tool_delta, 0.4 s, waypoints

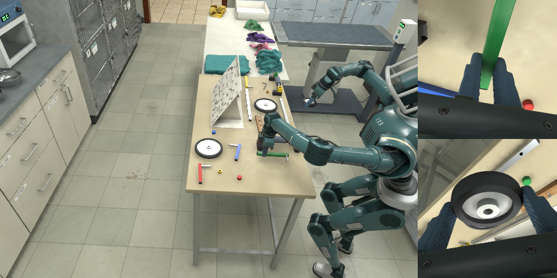R 596 883 1355, -29 94 19, -55 -1 -83, 78. L 311 987 1039, -2 100 0, -6 0 -100, 15. Base. Camera 1882, 2 66 75, 100 -4 0

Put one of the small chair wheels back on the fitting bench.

R500500500500500500490 L501500504500500500485 B500500500
